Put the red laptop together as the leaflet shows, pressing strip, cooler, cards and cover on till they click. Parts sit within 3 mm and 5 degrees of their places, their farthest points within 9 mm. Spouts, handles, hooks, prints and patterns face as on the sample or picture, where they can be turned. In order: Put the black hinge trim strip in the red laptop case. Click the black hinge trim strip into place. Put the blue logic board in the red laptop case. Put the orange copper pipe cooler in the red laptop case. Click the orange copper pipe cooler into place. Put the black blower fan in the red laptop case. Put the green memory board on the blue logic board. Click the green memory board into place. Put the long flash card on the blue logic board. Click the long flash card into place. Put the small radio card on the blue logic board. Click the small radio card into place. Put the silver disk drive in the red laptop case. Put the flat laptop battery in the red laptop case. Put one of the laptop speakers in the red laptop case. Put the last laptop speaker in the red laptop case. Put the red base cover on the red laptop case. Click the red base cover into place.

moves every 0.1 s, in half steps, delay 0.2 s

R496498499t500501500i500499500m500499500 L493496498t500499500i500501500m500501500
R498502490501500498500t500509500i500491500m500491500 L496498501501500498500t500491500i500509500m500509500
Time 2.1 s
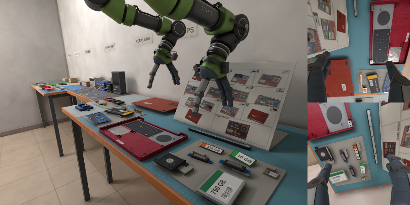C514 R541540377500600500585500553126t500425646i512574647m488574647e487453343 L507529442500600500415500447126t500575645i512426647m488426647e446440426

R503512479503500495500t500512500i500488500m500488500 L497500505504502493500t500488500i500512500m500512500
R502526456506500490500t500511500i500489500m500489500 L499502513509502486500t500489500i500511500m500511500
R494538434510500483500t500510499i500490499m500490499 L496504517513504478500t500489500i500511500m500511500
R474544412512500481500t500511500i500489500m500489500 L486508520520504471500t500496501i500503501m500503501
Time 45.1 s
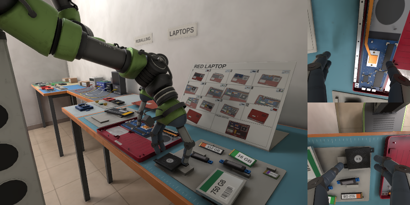C514 R507567356500600500431500572072t500455646i512543647m488544646e433472323 L493565428507600506424509435126t500575645i512426647m488426647e422476432

R498508500
R498508500
hold
hold
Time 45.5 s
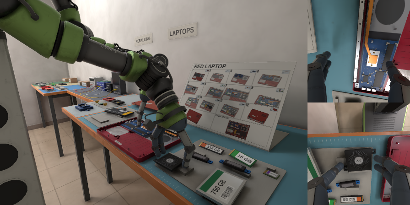C514 R507569355500600500431500572072t500455646i512543647m488544646e433472323 L493565428507600506424509435126t500575645i512426647m488426647e422476432

hold
Rt500508500i500492500m500491500
Rt500502500i500499500m500498500
Rt500506500i500496500m500496500
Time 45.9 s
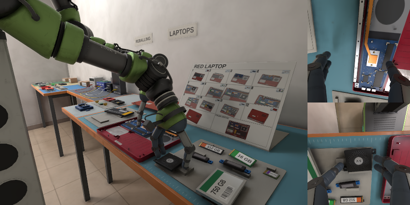C514 R507569355501600500431500572071t500455645i512543647m488544646e434472323 L493565428507600506424509435126t500575645i512426647m488426647e422476432

Rt500511499i500493499m500494499
Rt500513498i500491499m500492499
Rt500513498i500491499m500491499
Rt500512498i500491499m500491499
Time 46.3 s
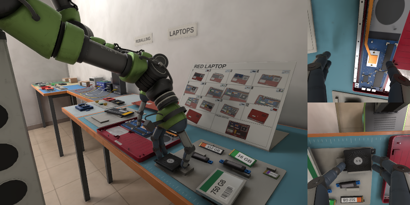C514 R507569355501600500431501572059t500461645i512537646m488537646e434472323 L493565428507600506424509435126t500575645i512426647m488426647e422476432

Rt500511499i500490499
Rm500491499
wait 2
R498492500 L492490508500502498500t500492500i500509500m500508500
R498484500 L480480519501506498500t500488500i500512500m500512500
R498474507 L460480540501514498500t500489500i500511500m500511500
R494472518 L442486559501520498500t500489499i500511499m500511499
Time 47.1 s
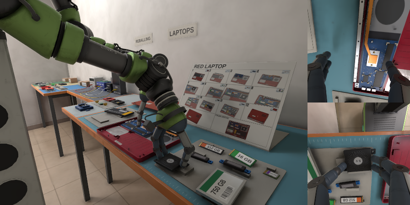C514 R507569355500600500431500572057t500462645i512536646m488536646e433472323 L492564429507600506424509436122t500571646i512432647m488431647e420476432

R491474541500502500500 L425494580501526498500t500489500i500511500m500511500
R489480564 L413496593503530497500t500489500i500511500m500511500
R490488593500504500500 L407498601505534497500t500496500i500503500m500503500
R487494614500504500500 L406498603505534497500t500486500i500511500m500511500
